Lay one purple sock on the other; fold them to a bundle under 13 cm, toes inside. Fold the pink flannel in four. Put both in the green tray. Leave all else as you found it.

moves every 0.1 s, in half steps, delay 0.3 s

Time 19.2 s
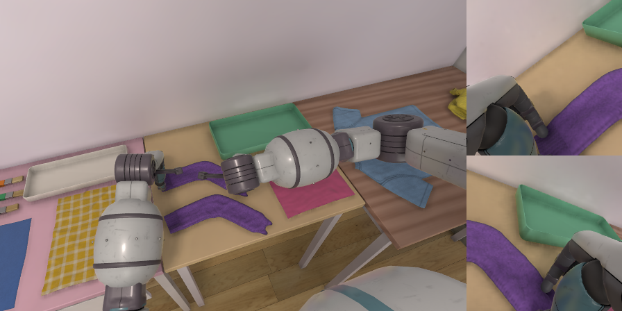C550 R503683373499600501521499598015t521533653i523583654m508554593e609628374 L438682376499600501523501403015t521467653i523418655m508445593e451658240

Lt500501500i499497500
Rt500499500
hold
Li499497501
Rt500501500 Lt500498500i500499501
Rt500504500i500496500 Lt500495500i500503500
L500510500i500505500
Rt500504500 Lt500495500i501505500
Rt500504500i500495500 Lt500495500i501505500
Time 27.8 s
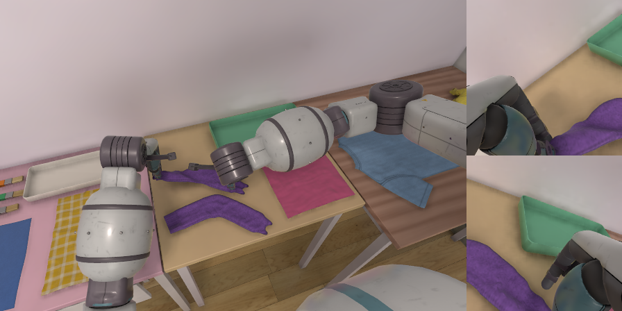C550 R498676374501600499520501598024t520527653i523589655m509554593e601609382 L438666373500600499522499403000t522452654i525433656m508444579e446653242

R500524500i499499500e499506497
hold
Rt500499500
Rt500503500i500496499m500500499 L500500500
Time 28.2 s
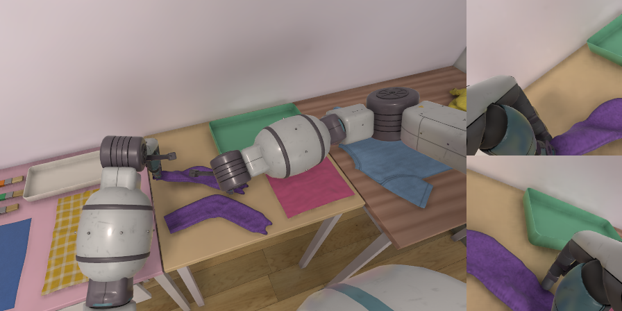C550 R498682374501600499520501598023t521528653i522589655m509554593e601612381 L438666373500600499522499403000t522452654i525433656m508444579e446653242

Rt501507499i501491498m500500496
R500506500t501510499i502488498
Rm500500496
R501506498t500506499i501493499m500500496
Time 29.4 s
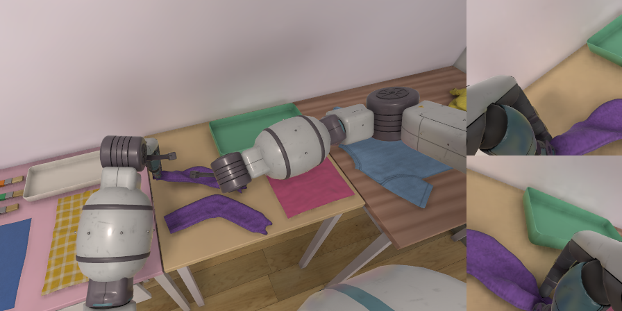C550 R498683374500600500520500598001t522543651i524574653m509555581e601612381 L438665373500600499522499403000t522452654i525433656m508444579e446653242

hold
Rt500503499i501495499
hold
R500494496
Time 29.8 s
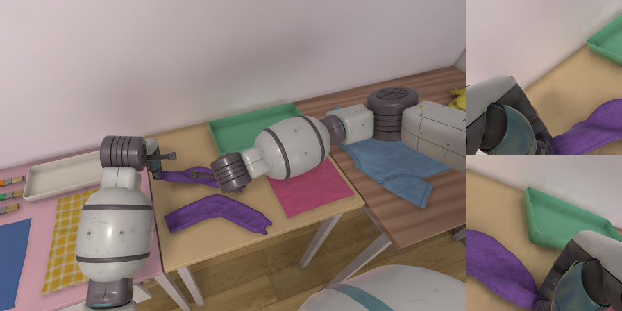C550 R498683374500600500520500598000t522547651i525570653m509555579e601612381 L438665373500600499522499403000t522452654i525433656m508444579e446653242

R500472496i501495499
R500446496
R503430493t500503500e499468513
R506434487i500496499e498456514
R509444484t500504499i500495499e494444517
R506460487t500505499e493450515
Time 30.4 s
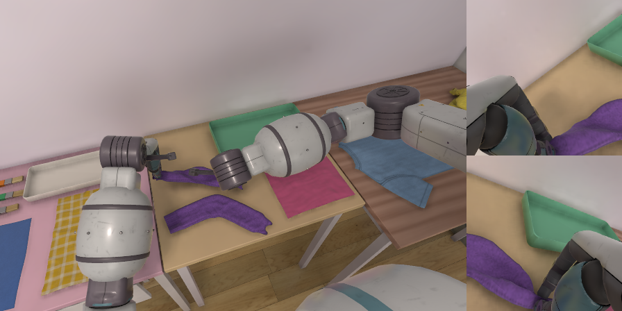C550 R498676373500600499520501598000t522546651i525569653m509555579e601609382 L438665373501600499522499403000t522452654i525433656m508444579e445653242

R503482493i501494498e494474508
Rt500506498e497492503
Rt500506498i501494498
hold
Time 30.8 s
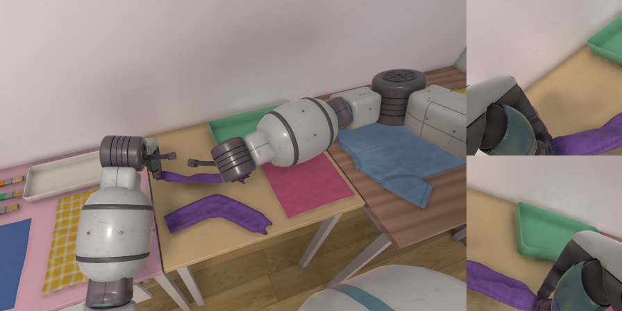C550 R499666370500600499520500598000t522546652i525568654m509555579e600600385 L438665373501600499522499403000t522452654i525433656m508444579e446653242

hold
hold
hold
hold
R520498485e507472510 L516498479500498500500
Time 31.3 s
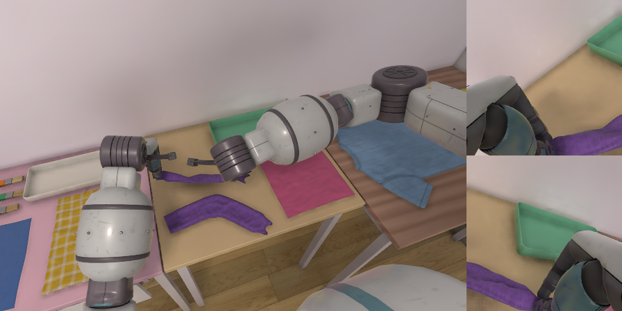C550 R499665370500600499520501598000t522547652i525568654m509555579e600600385 L438665373500600499522499403000t522452654i525433656m508444579e446653242

R541494468500498500500e511440518 L535494457500496500500
R561490453502496501500e521434521 L552490436502494501500
R568492443500494500500e528464515 L557490425502494501500
R558510432500494500500e518502504 L549506417500492500500
R538528427500494500500e499526493 L536522417498492499500
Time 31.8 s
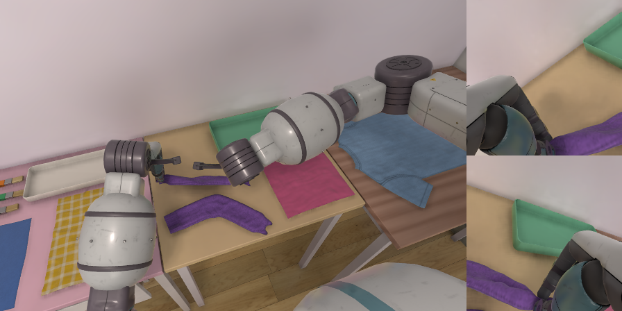C550 R506665365500600500518500598000t522547652i525568654m509555579e602591388 L444664366500600500525500403000t522452654i525433656m508444579e447654235

R517540424e476540485 L518538418
R503542427e464544481 L505546421
R500546438e465544480 L498550433500500500500
R499544455e475536482 L498546451
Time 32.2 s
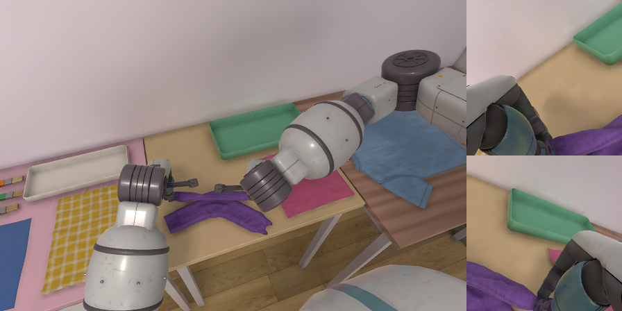C550 R514669351499600501514500599000t522547652i525568654m509555579e603594387 L452667349500600501529500404000t522452654i525433656m508444579e451656218

R502544477e486528487 L501546474
R502540492498500499500 L502542490497500501500
R500524500 L500526500
R499508502
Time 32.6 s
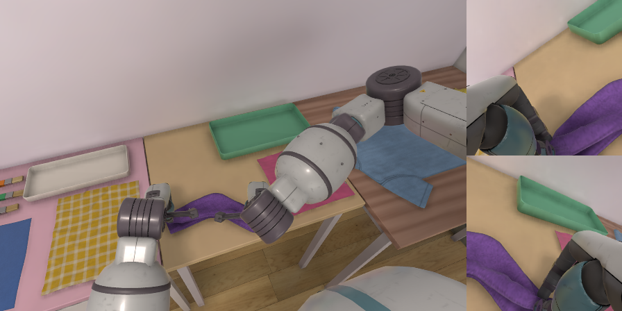C550 R514678341500600501514499599000t522547652i525568654m509555579e597602383 L452677339500600501529501404000t522452654i525433656m508444579e457656203

hold
hold
hold
Lt500486496i501514496
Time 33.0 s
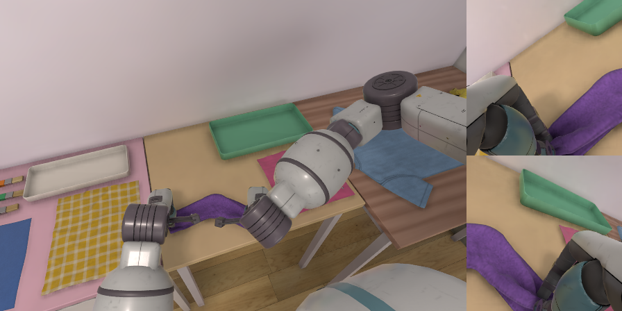C550 R514681341500600500514500599000t522547652i525568654m509555579e597604383 L452680339500600500529500404000t522452654i525433656m508444579e457656203

Rt500499500i500501500m500500502 Lt500496498i500504498m500501504
Rt499489501i498512501m500499505 Lt500510499i498488500m500500507
Rt499484501i498517501m500499512 Lt500518499i498480500m500501512
Rt499486501i498515501m500499511 Lt500519499i497476499m500501510
Lt500511500i499488499m500502505
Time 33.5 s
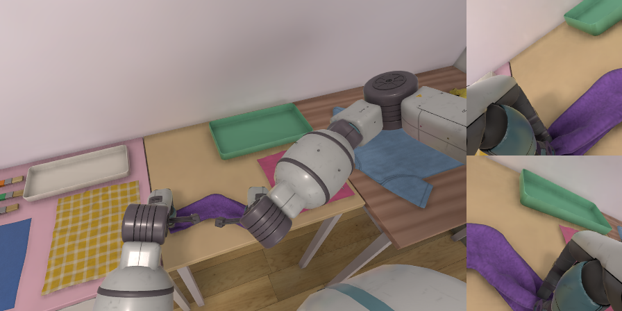C550 R514681341500600500514500599000t522544652i524571654m509555581e597604383 L452680339500600500529500404000t522454654i525432656m508445583e457656203

Li500498499m500500502
Rm500500501
hold
hold
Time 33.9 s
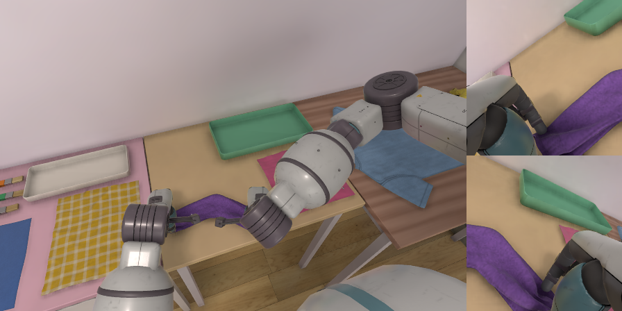C550 R514681341500600500514500599019t521531653i523586655m509554592e597604383 L452680339500600500529500404021t522471653i522412655m509446592e457656203

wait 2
R500486500500494500500t500498500i499502500 L500488500500504500500t499502500i499498500
R499472502500488500500t500494500i499506500 L499476502500510500500t500506500i499494500
R499466502500478500500t500491500i499509500 L497470501500518500500t500509500i499491500
R499474502500470500500e514452517 L497476501501526498500t500511500i499489500
R498476504500464500500 L497476501501530498500t500509500i500491500
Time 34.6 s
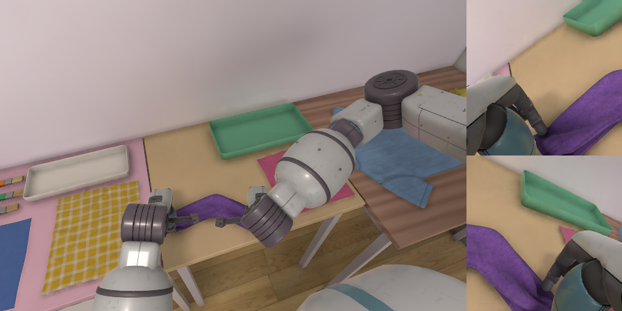C550 R514678341500600500510500599023t521528653i522588655m509554592e598602384 L452678339500600500526500403024t521473653i522411655m509446593e456655203

R494476504500462500500 L495476502501532498500t500506500
R491478505500462500500 L494478499500532500500i500498500
R490480508500462500500e524452515 L492478498501532498500
R487480509499464502500e525452514 L493480497501530498500
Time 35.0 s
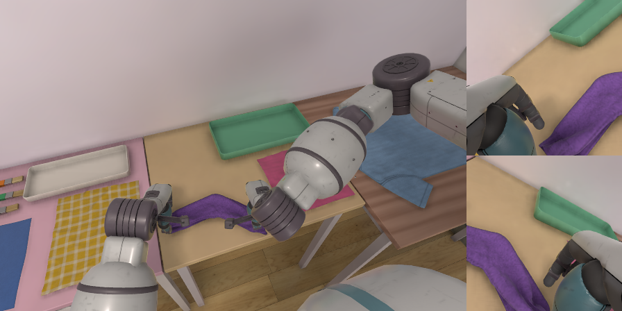C550 R514673342500600500487500599033t521521653i521595655m509554592e601592387 L451673339500600500507500400041t521484653i522400655m509446593e448647203

R482482510499464502500e525458512 L490480498501530498500
R482488510499464502500e526464510 L489482495500532500500
R480492511500462500500e524466509 L485482493500532500500
R480494511500462500500e524468509 L485484493501532498500
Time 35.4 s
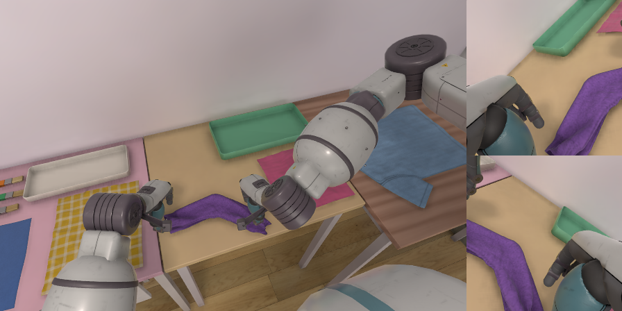C550 R511669343500600500465500594033t521521653i521595655m509554592e604585389 L450669338500600500487500401042t522485653i522399655m509446593e442641202

R479494512497464501500e525470507 L483486494501530498500
R479498512497464501500e525474507 L484488492500530500500
R476498513499464502500e522474506 L484488492500532500500
R479500512499462502500e521476503 L484490491498532499500
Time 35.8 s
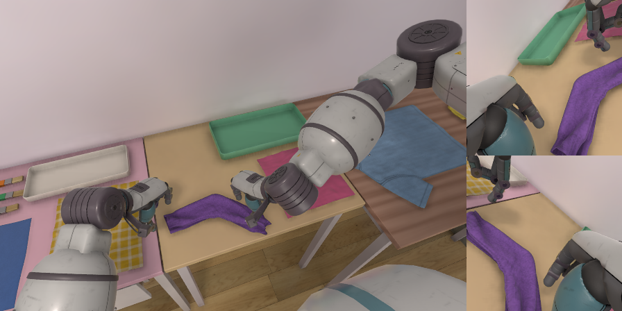C550 R507668345500600501441500581033t521521653i521595655m509554592e608578391 L447666337500600500465501406042t522485653i522399655m509446593e437634203

R479500512499462502500e519476502 L482492492498530499500
R479502512499464502500e514476502 L482492492500530500500
R477502512499464502500 L482494492500532500500
R477500512499464502500 L481494489500532500500
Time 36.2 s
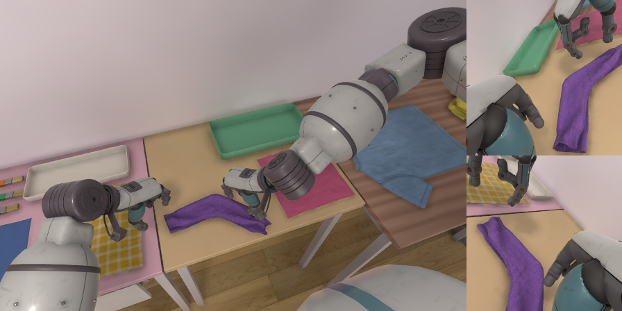C550 R502667348500600501420500560033t521521653i521595655m509554592e613571392 L443664335500600500443500418042t521485653i522399655m509446593e431628205

R477500511498464499500 L482494492498532499500
R479500512498464499500 L483494490498530499500
R479500512499466502500e490462498 L482494492500528500500
R482502511499470502500e488466497 L484494492500526500500
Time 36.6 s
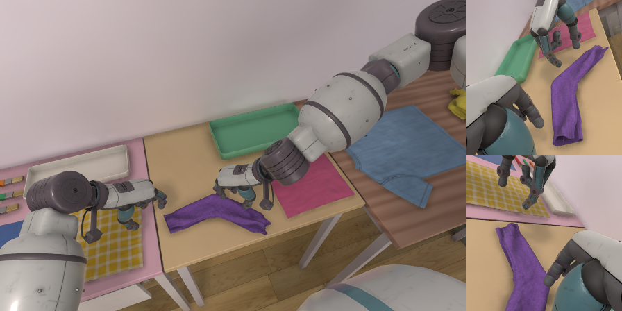C550 R498668350500600501408500538033t521521653i521595655m509554592e614565393 L440663333500600500426500433042t521485653i522399655m509446593e429626209

R483500508500474500500e482466496 L488494492498522499500
R485500509498478499500e480470495 L490496493498518499500
R489502506498484499500e486474496 L491498496500514500500
R491498505499490502500e493484497 L492496498500508500500
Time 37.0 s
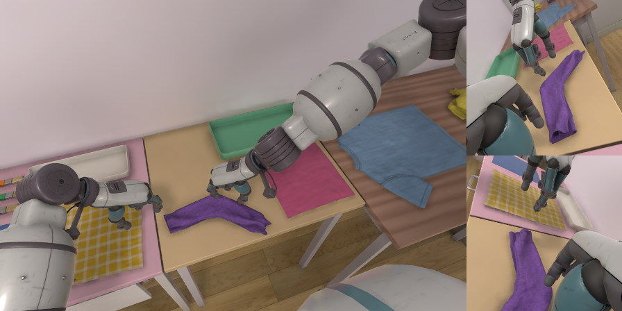C550 R494668352500600501402500519033t521521653i521595655m509554592e612560392 L437661331500600500416500446042t521485653i522399655m509446593e427624211

hold
hold
hold
hold
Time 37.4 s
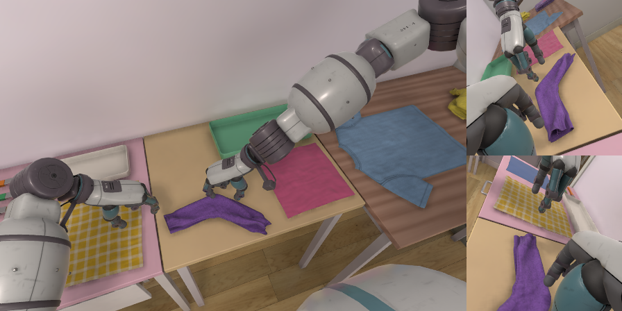C550 R492668353500600500400500508033t521521653i521595655m509554592e609555391 L435661330501600500412500453042t521485653i522399655m509446593e426623214

hold
R500526500
R500550500501502498500
R500564500
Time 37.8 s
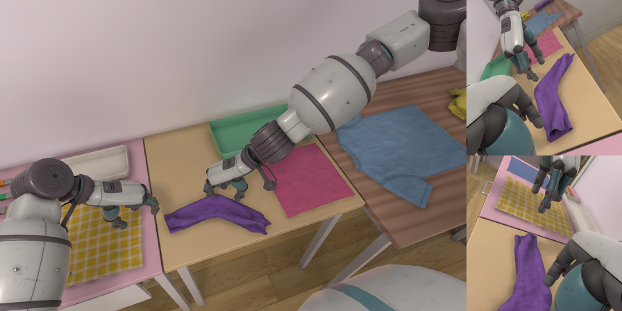C550 R492668353499600500400499509033t521521653i521595655m509554592e609555391 L435661331501600500412500453042t521485653i522399655m509446593e426623214

R499556502e493546501
R500546500e494536499
R501532498500500500500e500530500
R498514499e500516500
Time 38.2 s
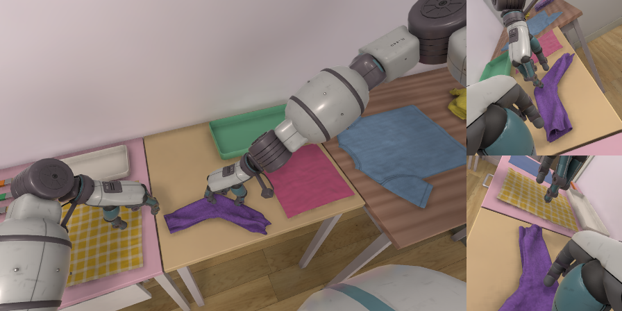C550 R492679353500600500400500510033t521521653i521595655m509554592e608564392 L435661331501600500412500453042t521485653i522399655m509446593e426623214

hold
Rt501500500
hold
Rt501503500i500498500
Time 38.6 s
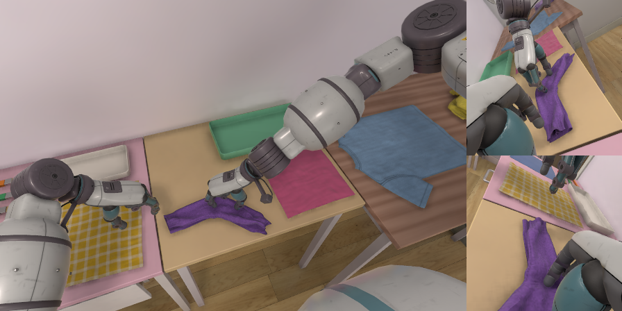C550 R492682353500600500400500510033t521521653i521595655m509554592e607568392 L435661330501600500412500453042t521485653i522399655m509446593e426623214

Rt501505500i501495500
hold
R502508501t500504500i501495500
Rt500504500i501495500
Ri501495500
Rt500504500i500495500
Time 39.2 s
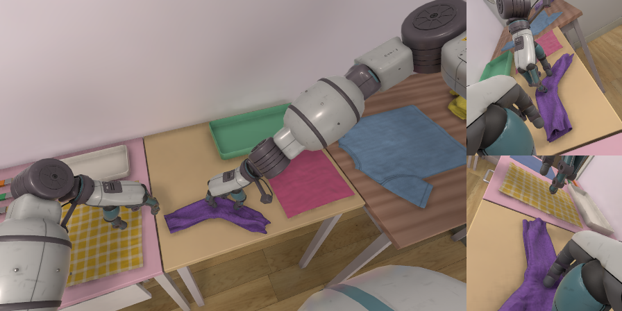C550 R491682353500600500400500510029t521523653i522593655m509554592e607568392 L435661330501600500412500453042t521485653i522399655m509446593e426623214

R502506501t500504500i500495500
Rt500504500i500494500
R502508501t500504500i501494500
Rt500504500i501494500
Rt500504500i501493500
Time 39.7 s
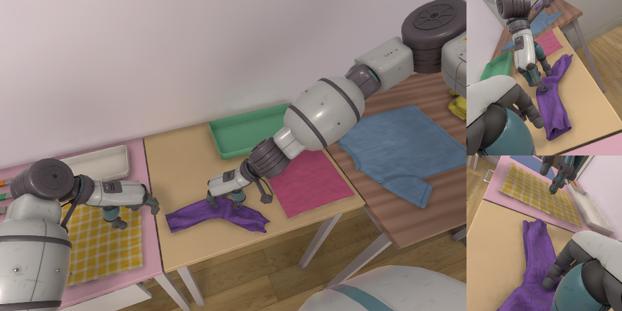C550 R492682353500600500400500510023t521528653i522589655m509554592e608568392 L435661330501600500412500453042t521485653i522399655m509446593e426623214

Rt500504500i501493500
R502508501t500505500i501493500
Rt500505500i501492500
Rt500505500i501492500
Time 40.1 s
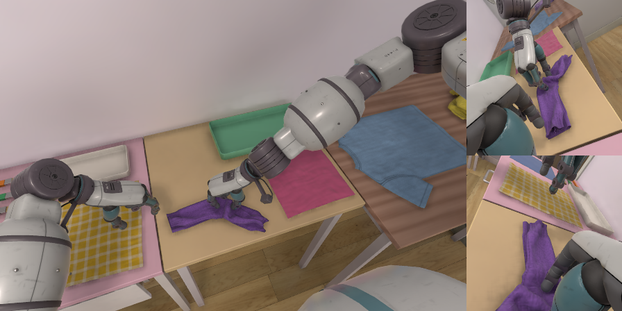C550 R491682353500600500400500510016t521532653i523583655m509554592e608568392 L435661330501600500412500453042t521485653i522399655m509446593e426623214

R502506501t500505500i501491499
Rt500505500i500498499
R502508501t500505500
Rt500505500
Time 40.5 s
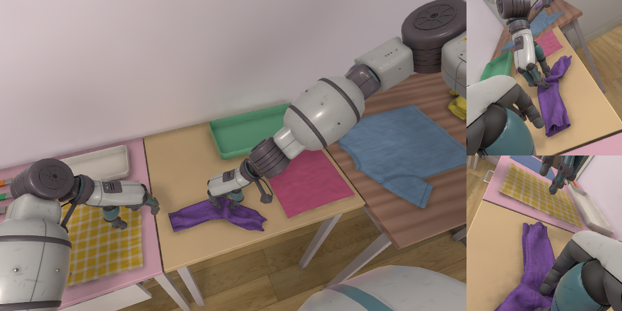C550 R491682353500600500400500510007t521537653i524576656m509554592e608568392 L435661330501600500412500453042t521485653i522399655m509446593e426623214

Rt500506500
Rt500506500
Rt500507499
Rt501507499
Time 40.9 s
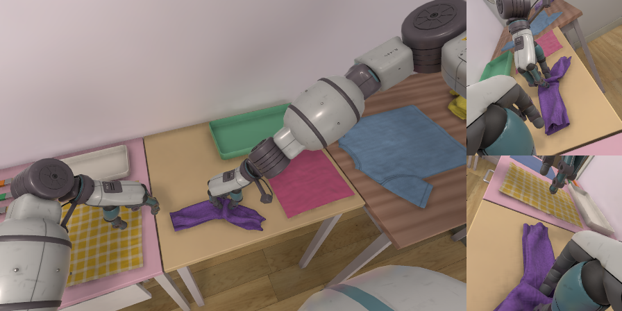C550 R492682353500600500400500510002t521542654i524575655m509554592e607568392 L435661330501600500412500453042t521485653i522399655m509446593e426623214

Rt501506499
Rt501505500
Rt501505500
Rt501506500
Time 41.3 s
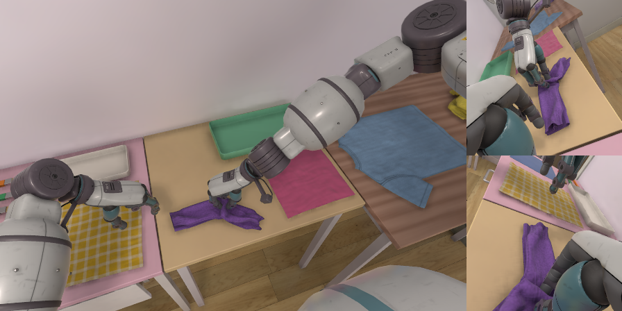C550 R492682353500600500400500510000t521548653i524575655m509554592e607568392 L435661330501600500412500453042t521485653i522399655m509446593e426623214

R500508500t501505498i501497499
Rt501511496i501490497m500500498
Rt502517494i502484496m500499496
Rt503518494i503483495
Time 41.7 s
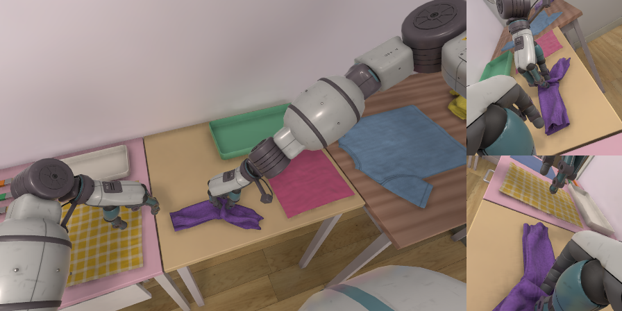C550 R492682353500600500400500510000t521550654i524576655m509554592e607568392 L435661330501600500412500453042t521485653i522399655m509446593e426623214

R502506501m500500496
Rm500500496
Ri503483494m500500496
Rm500500496
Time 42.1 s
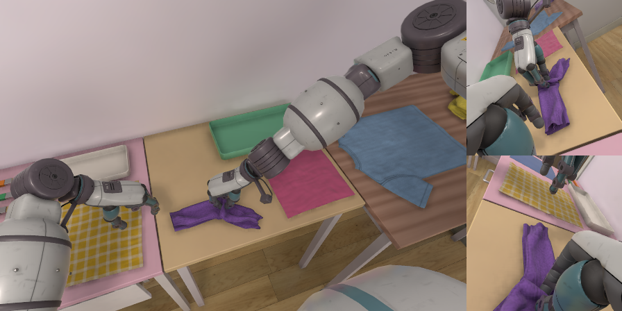C550 R491682353500600500400500510000t520551653i524574655m509553589e607568392 L435661330501600500412500453042t521485653i522399655m509446593e426623214

Rm500500496
Rm500500496
R500500500m500501497
R497476501m500501498
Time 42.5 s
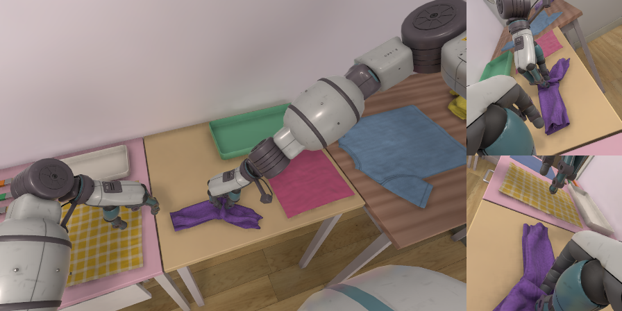C550 R491682353500600500400500510000t521551654i524574655m509554584e607568392 L435661330501600500412500453042t521485653i522399655m509446593e426623214

R490448502m500502498
R477424503e493440497
R466420502e491458496
R451424502e488484497
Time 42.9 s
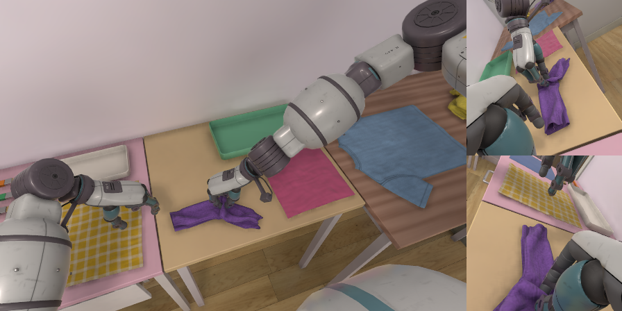C550 R491677354500600500400500510000t521551654i525574655m509555580e607564392 L435661331501600500412500453042t521485653i522399655m509446593e426623214

R440434506e474486495
R433446507
R435454508 L500500500
R441464504
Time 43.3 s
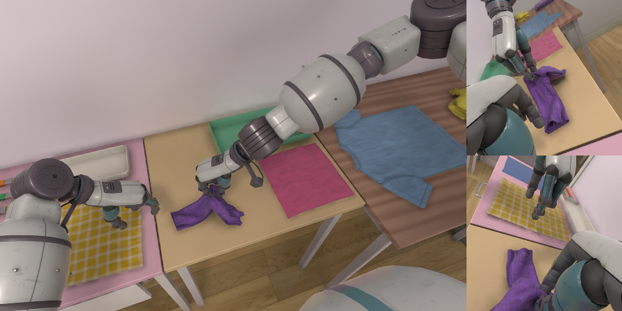C550 R483663354500600500400500510000t521551654i525574655m509556579e606558391 L435661330501600500412500453042t521485653i522399655m509446593e426623214

R456472504
R477486503
hold
hold
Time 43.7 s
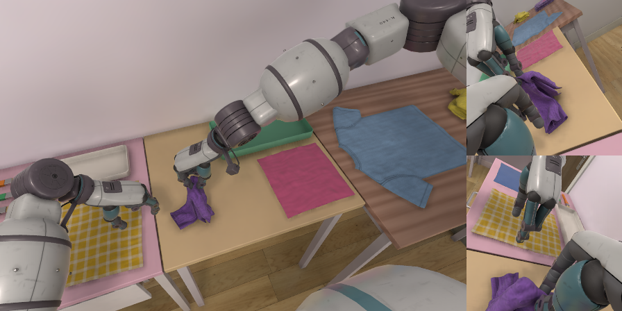C550 R471655355501600500400501509000t521551654i525574655m509556579e597553388 L435661330501600500412500453042t521485653i522399655m509446593e426623214

R500500500
hold
hold
hold
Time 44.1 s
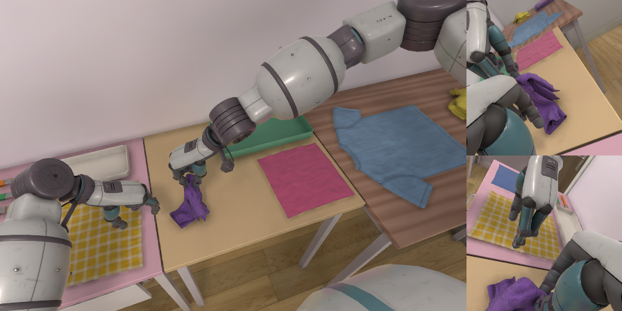C550 R469653355501600500400501510000t521551654i525574655m509556579e595553388 L435661331501600500412500453042t521485653i522399655m509446593e426623214

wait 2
R507526499e497514501
R518552499499500502500e508538506
R539566496500498513500e551576519
R559556496504500526500
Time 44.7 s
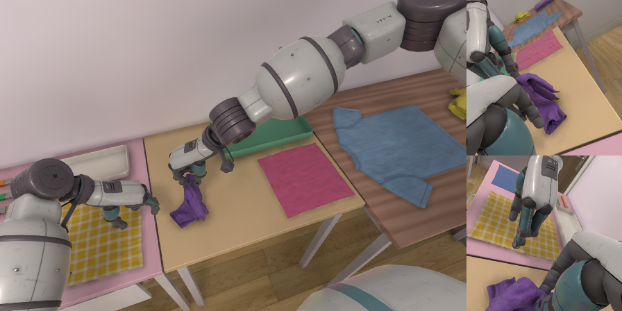C550 R469653355500600500400500510000t521551654i525574655m509556579e594553388 L435661330501600500412500453042t521485653i522399655m509446593e426623214

R573552494504500535500
R576548493502500538500
R574548492501500540500
R572546491502500538500e655656463
